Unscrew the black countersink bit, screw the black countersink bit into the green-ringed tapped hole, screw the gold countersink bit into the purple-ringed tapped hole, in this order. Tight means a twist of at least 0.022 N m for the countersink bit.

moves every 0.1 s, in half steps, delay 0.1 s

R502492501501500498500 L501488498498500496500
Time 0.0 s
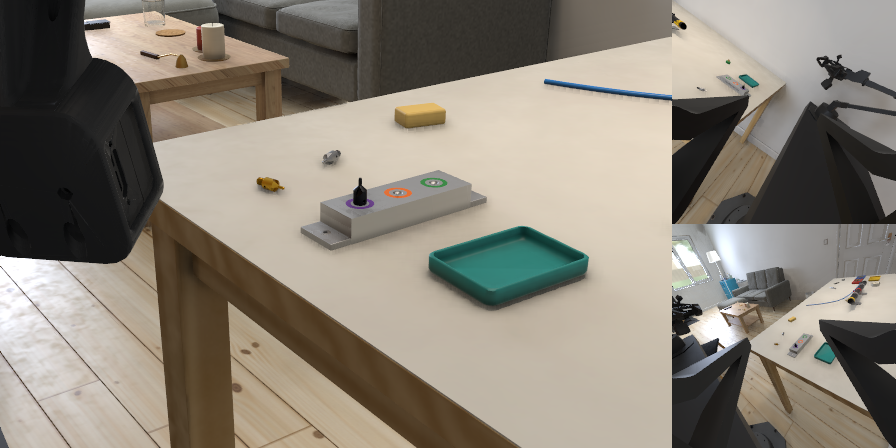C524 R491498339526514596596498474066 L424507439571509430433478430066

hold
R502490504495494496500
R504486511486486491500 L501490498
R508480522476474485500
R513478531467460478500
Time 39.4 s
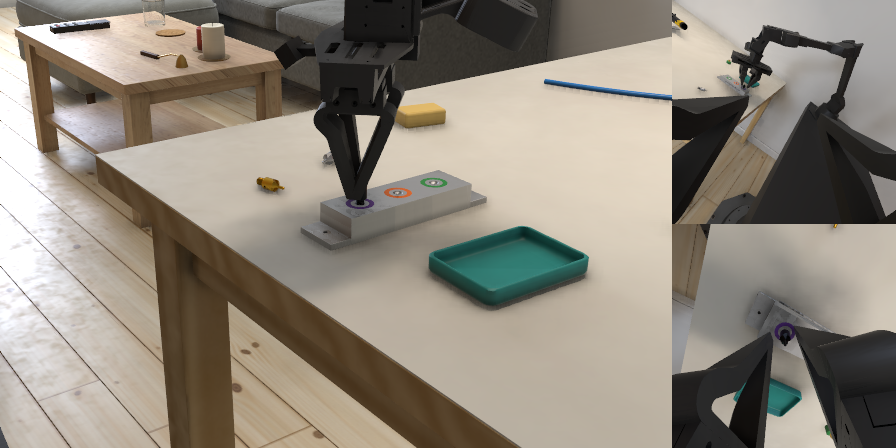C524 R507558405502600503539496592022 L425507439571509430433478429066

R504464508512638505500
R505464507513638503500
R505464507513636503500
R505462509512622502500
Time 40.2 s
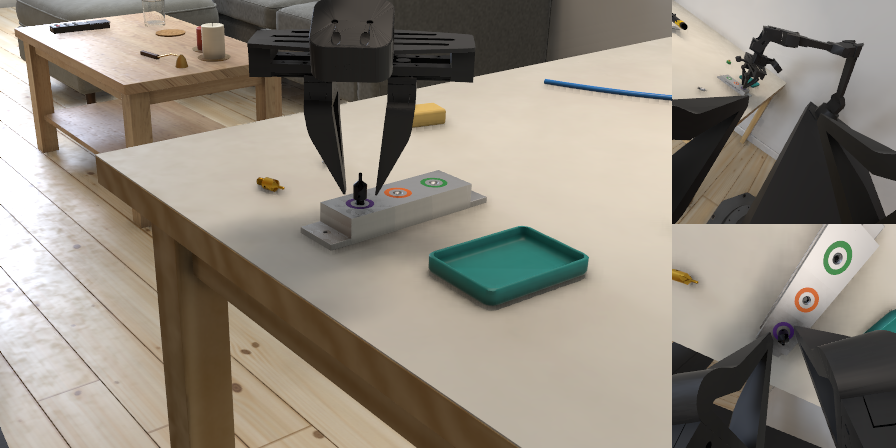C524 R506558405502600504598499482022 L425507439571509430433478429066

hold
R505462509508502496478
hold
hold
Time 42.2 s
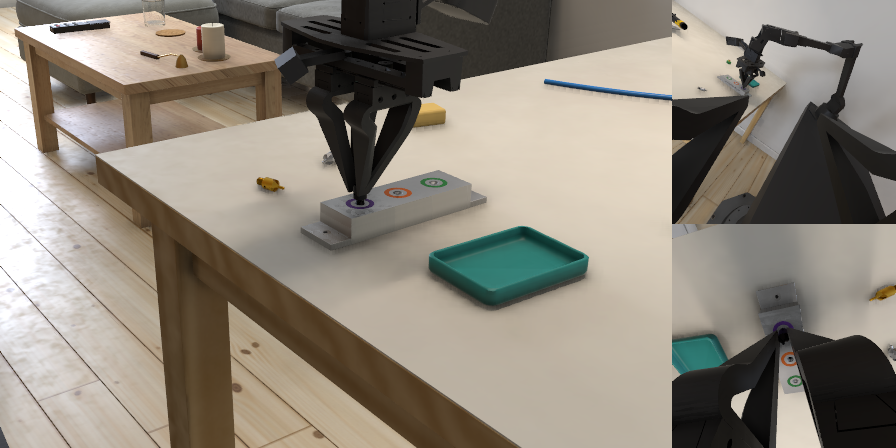C524 R507558406502600503424499566009 L425507439571509430433478429066

R504472511502352491500
R504472511502352491500
R505472509502352491500
R504472508502352491500
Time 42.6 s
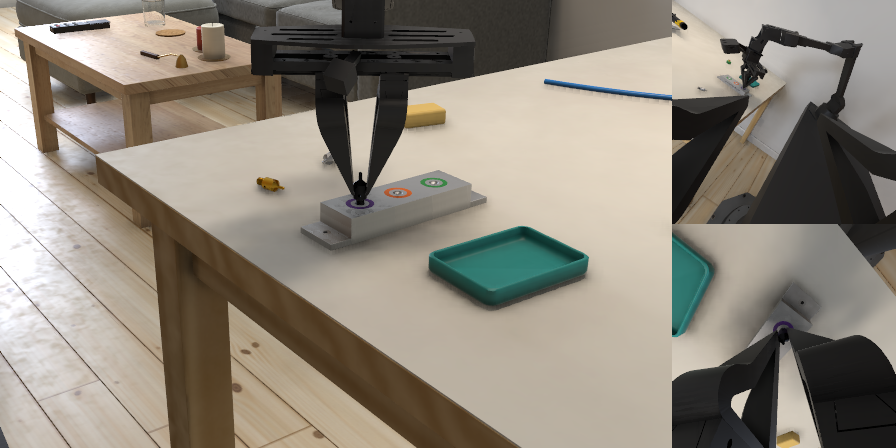C524 R506558406502600503401502484009 L425507439571509430433478429066

R505472509502352491500
R505472509502352491500
R505472509503352490500
R505472509503352490500
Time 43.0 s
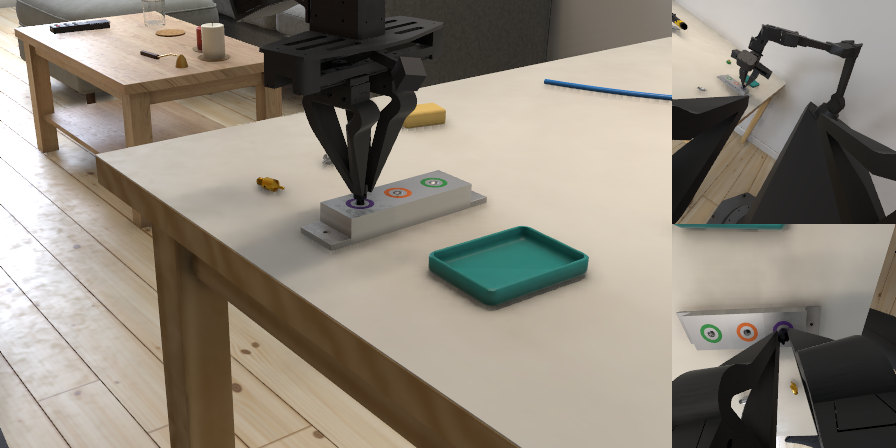C524 R506558406501600502449503414009 L425507439571509430433478429066

R506472508503352490500
R506472508505352491500
R506472508505352491500
R506472508505362491500
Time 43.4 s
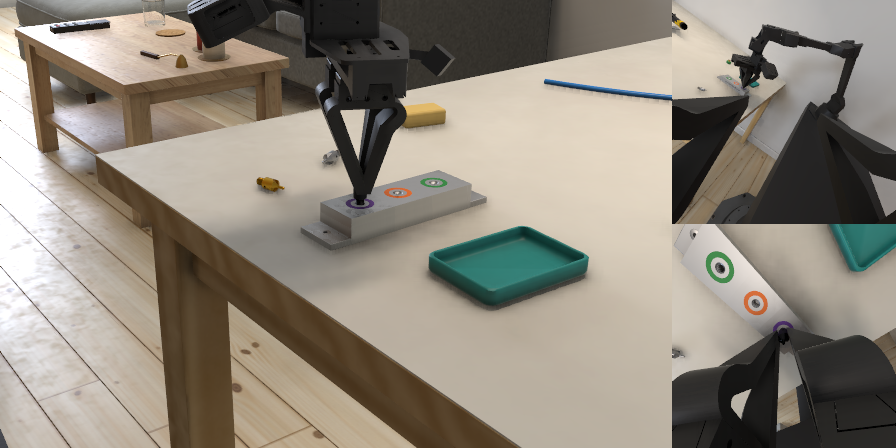C524 R506557406502600502533501406009 L425507439571509430433478429066

R507472511506382492500
R507472511505414494500
R507472511507452495500
hold
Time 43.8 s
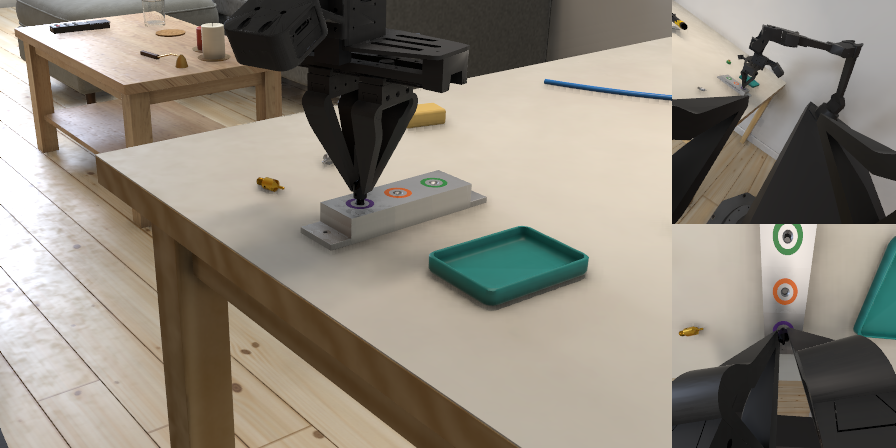C524 R506557405502600502584499446009 L425507439571509430433478429066

hold
R505472512508498496513
hold
hold
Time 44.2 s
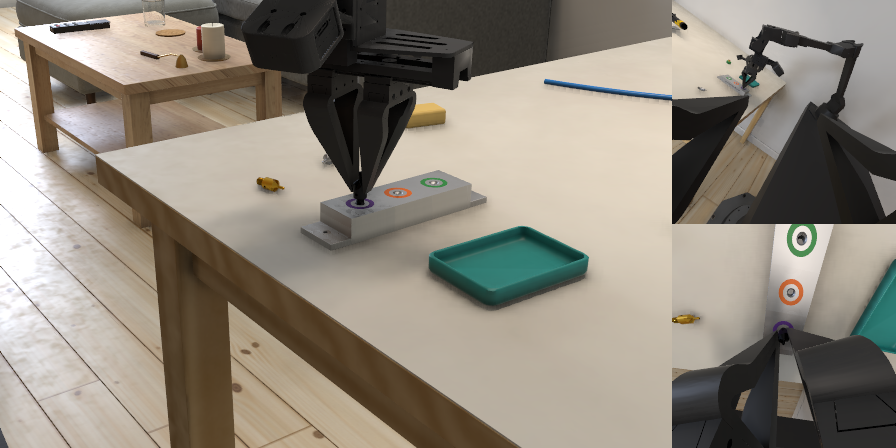C524 R506557406502600502586499449022 L425507439571509430433478429066

hold
R505472509507508498500
R504472508508550499500
R504470508510598500500
R504466508510634503500
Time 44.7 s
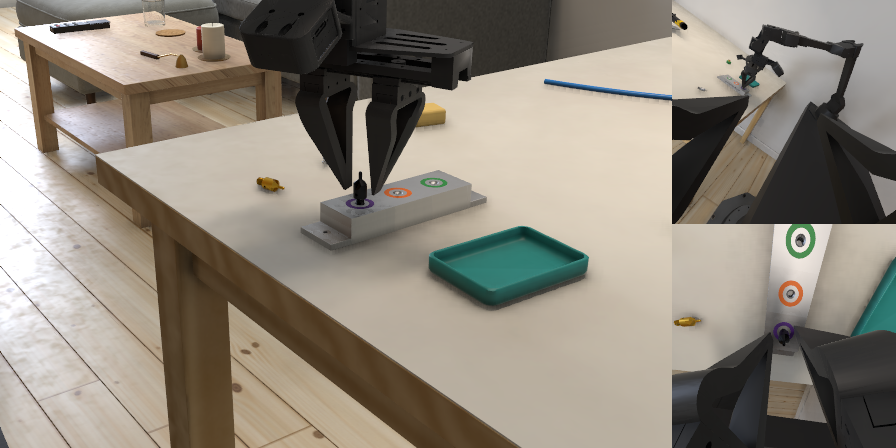C524 R506557406502600502578500438022 L425507439571509430433478429066

R504464508510646503500
R504462508510648503500
R505462509512648502500
R505462509513648503500
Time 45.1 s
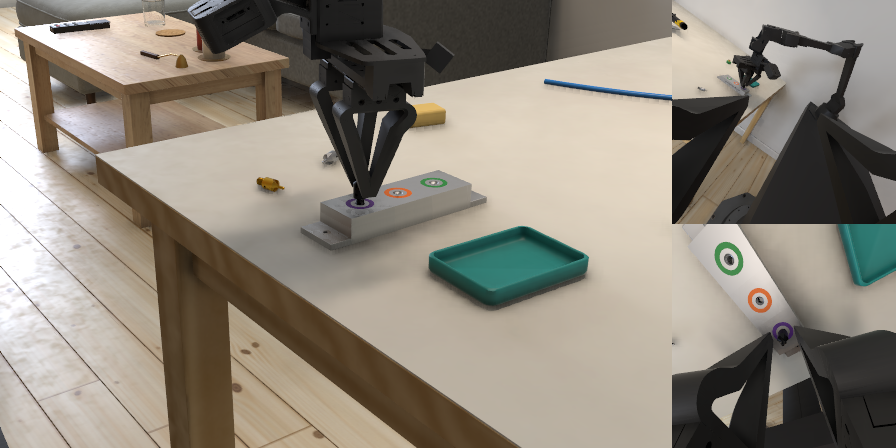C524 R506557405502600502505502400022 L425507439571509430433478429066

R505462509513648503500
R505462509513648503500
R505462509513648503500
R505462509513648503500
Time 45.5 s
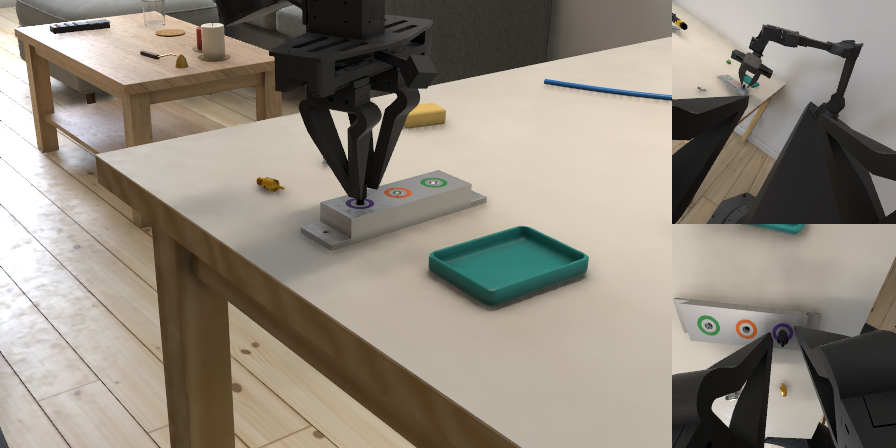C524 R506557406502600502427503432022 L425507439571509430433478429066

R505462509513648503500
R505462509513648503500
R505464509512648505500
R505464509512648505500
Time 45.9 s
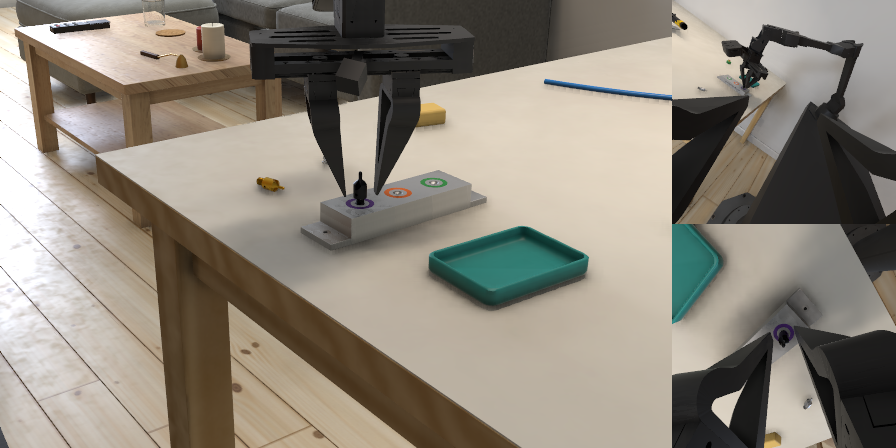C524 R506557406502600502401502513022 L425507439571509430433478429066

R505464507512650505500
R506464508513650503500
R506464508513650503500
R506464508513648503500
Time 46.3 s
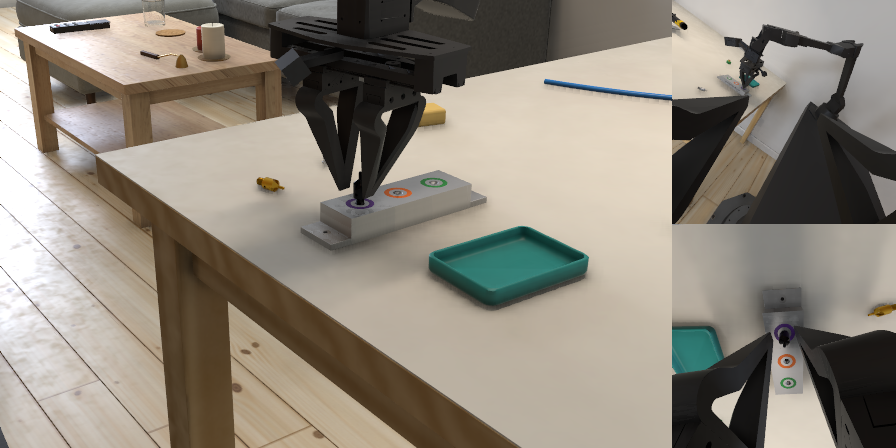C524 R506557406502600503447499585022 L425507439571509430433478429066

R506464508512648505500
R505464507512648505500
R505464507512648505500
R505464507512648505500
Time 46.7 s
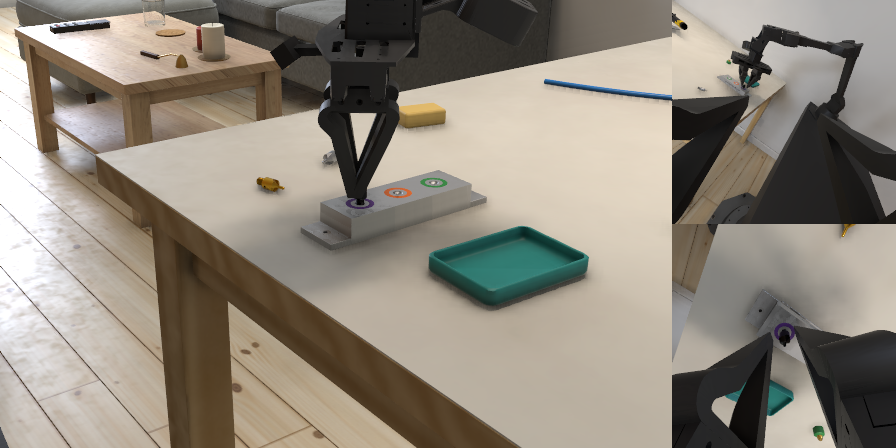C524 R506557406502600503531497595022 L425507439571509430433478429066

R505462507513648503500
R505462507513648503500
R505462507513646503500
R505464507510628503500
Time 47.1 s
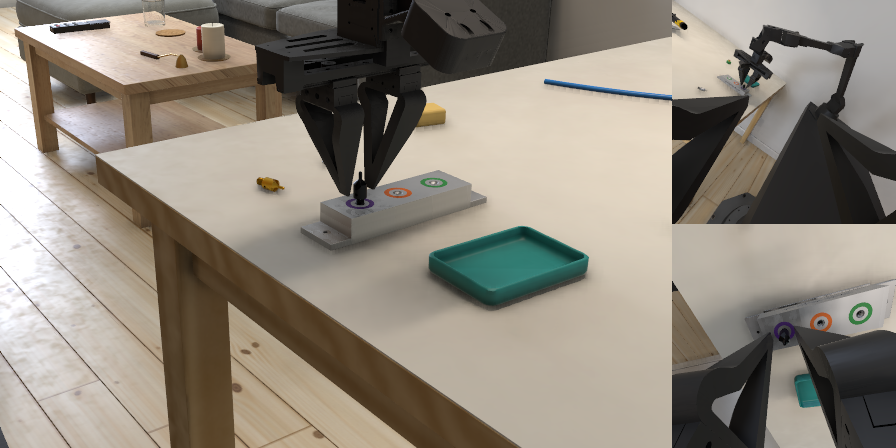C524 R506557405502600503593497537022 L425507439571509430433478429066

R504464508512604502500
R505464509510566500500
hold
hold
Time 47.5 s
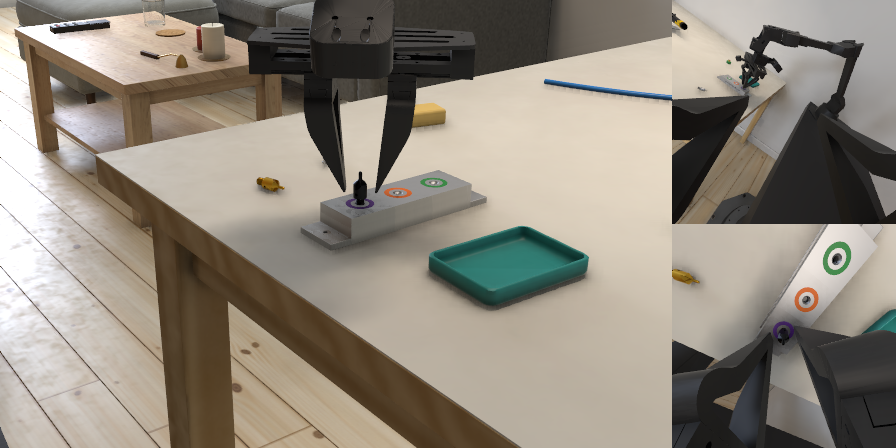C524 R506557405502600503598499482022 L425507439571509430433478429066

hold
R505464509508502496478
hold
hold
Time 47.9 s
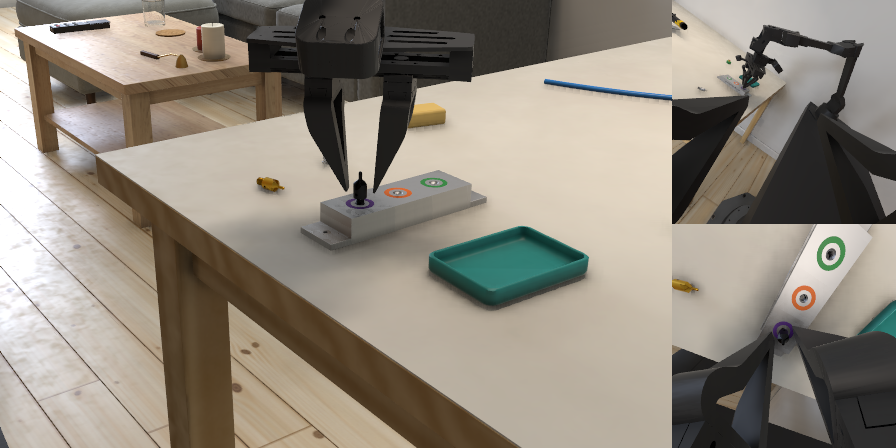C524 R506557405502600503598499480009 L425507439571509430433478429066

hold
R506466508507474495500
R506470508505426494500
R508472509502382491500
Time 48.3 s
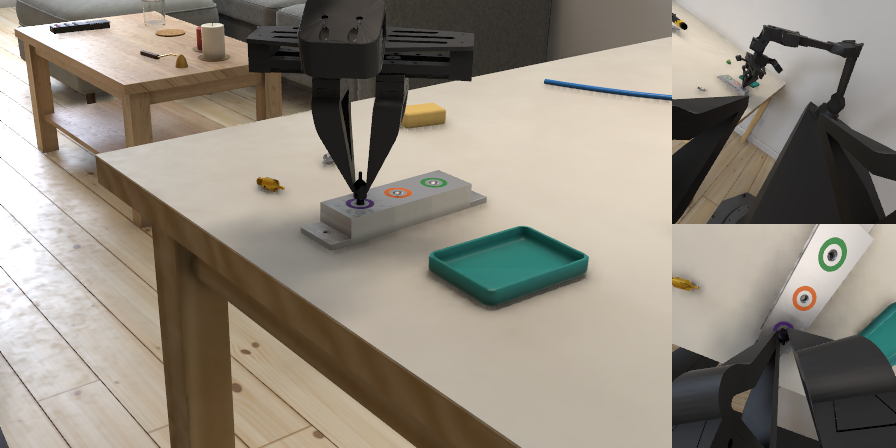C524 R506557405502600503600498493008 L425507439571509430433478429066

R508472509502358491500
R508472509502354491500
R510472510502352491500
R508472512502352491500
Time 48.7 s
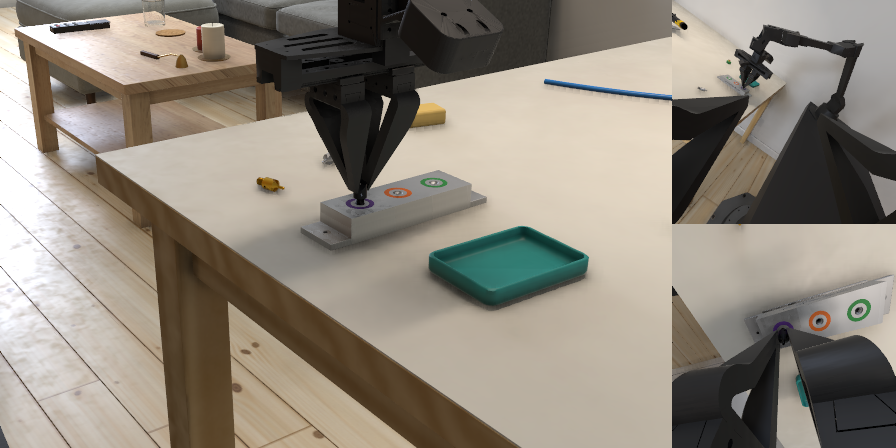C524 R507557405502600504571496571008 L425507439571509430433478429066

R508472512502352491500
R507472511502354491500
R507472511502354491500
R507472511500354490500
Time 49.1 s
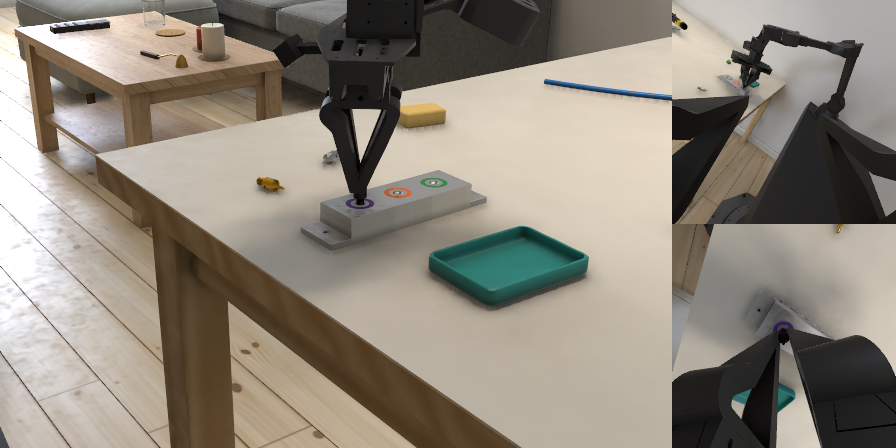C524 R507557406502600504491497600008 L425507439571509430433478429066

R505472512500352490500
R505472512500352490500
R504472511500352490500
R504472511502352491500
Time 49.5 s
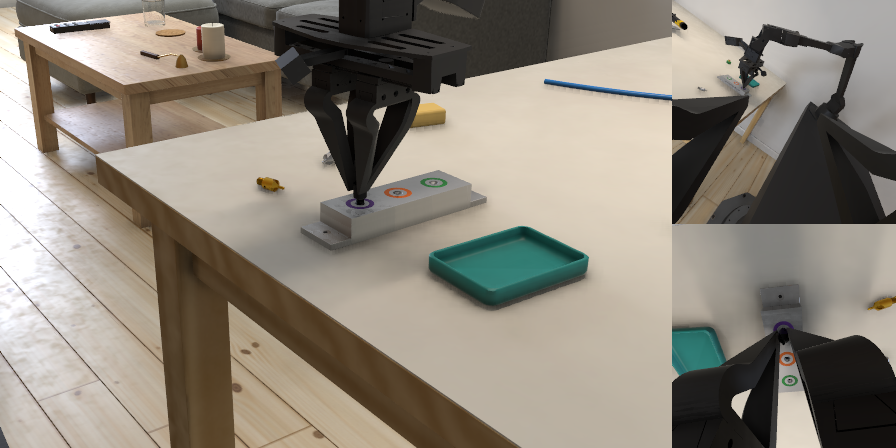C524 R507557406502600503418500557009 L425507439571509430433478429066

R504472511502352491500
R504472511502352491500
R504474511500352490500
R505474509500352490500
